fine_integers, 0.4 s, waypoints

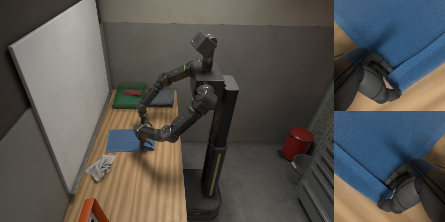R 430 -172 32, -73 1 -68, 68 11 -73, 31, tips 12 17 105, 17 61 105, 3 60 105, -11 62 102, -23 63 92. L 416 49 33, -72 -11 -68, -69 2 73, 31, tips 12 -18 104, 17 -61 105, 3 -61 105, -10 -62 102, -23 -64 92. Base. Camera 310 1260 1254, -1 -81 -59, -100 0 2
43029,-17244,3219,-16209,-18129,6991,3065,1242,1749,10471,1740,6126,10529,322,6022,10494,-1060,6168,10209,-2282,6305,9211,41618,4947,3285,17345,-16832,-6385,3112,1206,-1754,10410,1744,-6140,10491,326,-6113,10489,-1034,-6203,10172,-2341,-6410,9180,0,0,0

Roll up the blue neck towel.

44959,-16622,5629,-17270,-19564,5534,3497,1251,1562,10465,1737,6278,10526,317,6311,10504,-1057,6294,10203,-2277,6416,9201,43594,4555,5670,18468,-18230,-4936,3362,1217,-1641,10405,1741,-6251,10488,326,-6413,10489,-1032,-6316,10164,-2334,-6514,9172,-1,-16,2
